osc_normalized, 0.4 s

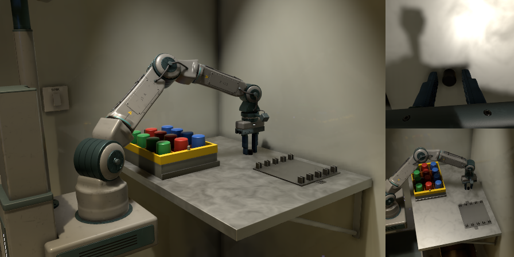R 677 46 16, 0 0 -100, -100 0 0, 36. Base. Camera -288 -1002 413, 54 81 -21, 83 -56 -3

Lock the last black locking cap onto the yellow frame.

[0.001, 0.001, -0.003, 0.000, 0.000, 0.000, 1.00, 0.000, 0.000, 0.000]
